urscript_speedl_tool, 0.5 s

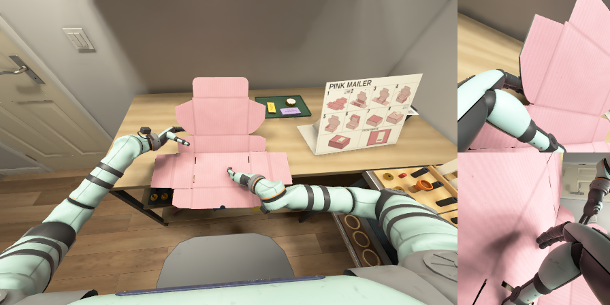R 56 552 299, 12 71 69, -97 -7 24, 81, tips 13 -12 103, 14 91 102, 3 89 105. L -155 448 410, 97 26 1, 7 -22 -97, 81, tips 13 11 103, 17 -85 106, 4 -90 105. Base. Head -4 49. Camera 565, 0 80 59, 100 0 0

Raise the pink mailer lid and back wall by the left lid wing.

speedl(in_tool([0.000, 0.000, 0.000, 0.00, 0.00, 0.00]), a=5) # right
rq_move(20) # right
set_thumb([0.005, 0.004, 0.001]) # right
set_index([0.000, -0.018, 0.006]) # right
set_middle([0.000, 0.000, 0.000]) # right
speedl(in_tool([-0.020, 0.154, 0.005, 0.13, -0.13, 0.45]), a=5) # left
rq_move(0) # left
set_thumb([0.000, 0.000, 0.000]) # left
set_index([0.000, 0.000, 0.000]) # left
set_middle([0.000, 0.000, 0.000]) # left
set_base([0.000, 0.000, 0.000])
set_head([0.00, 0.00])
